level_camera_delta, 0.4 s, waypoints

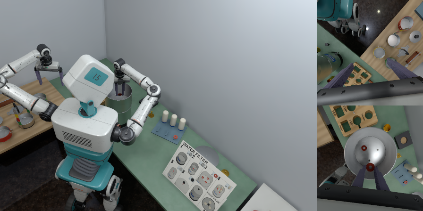R -134 1259 1303, 1 100 -1, 98 -1 22, 31. L -579 1180 1268, 0 100 0, -100 0 -5, 128. Base. Camera 1586, 8 72 69, 99 -11 0

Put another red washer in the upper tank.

R495588501501498501496 L500500500
